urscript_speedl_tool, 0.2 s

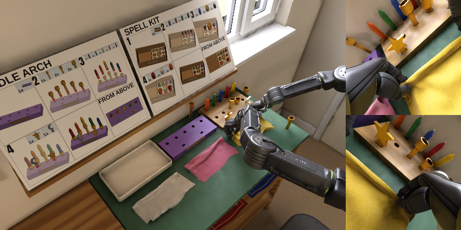R 424 1071 1018, 11 99 -13, -64 17 75, 0, tips 15 38 102, 21 47 105, 4 45 104, -11 42 102, -23 44 92. L 298 1070 909, 11 99 -13, 64 -17 -75, 0, tips 15 -34 103, 19 -44 106, 4 -38 105, -11 -39 102, -23 -41 92. Base. Camera 1091, 0 72 70, 100 0 0

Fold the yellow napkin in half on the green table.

speedl(in_tool([0.001, 0.008, -0.002, 0.00, -0.03, 0.03]), a=5) # right
rq_move(233) # right
set_thumb([-0.014, -0.126, 0.051]) # right
set_index([0.008, 0.075, 0.026]) # right
set_middle([-0.001, 0.049, 0.014]) # right
set_ring([0.000, 0.029, -0.005]) # right
set_little([0.007, 0.017, 0.000]) # right
speedl(in_tool([0.000, -0.009, -0.003, 0.00, 0.00, 0.00]), a=5) # left
rq_move(255) # left
set_thumb([-0.013, 0.111, 0.055]) # left
set_index([0.009, -0.089, 0.033]) # left
set_middle([-0.001, -0.059, 0.015]) # left
set_ring([0.000, -0.026, 0.001]) # left
set_little([-0.003, -0.024, 0.000]) # left
set_base([0.000, 0.000, 0.00])
